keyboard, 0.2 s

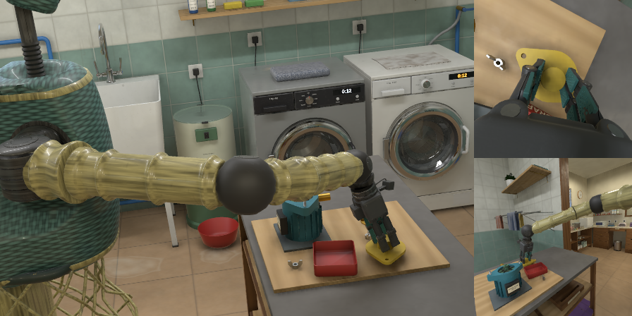R 308 867 1576, 33 94 8, 23 0 -97, 40. Camera 934, -3 36 93, 100 9 0

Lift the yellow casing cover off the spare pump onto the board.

> d1 f14 x10
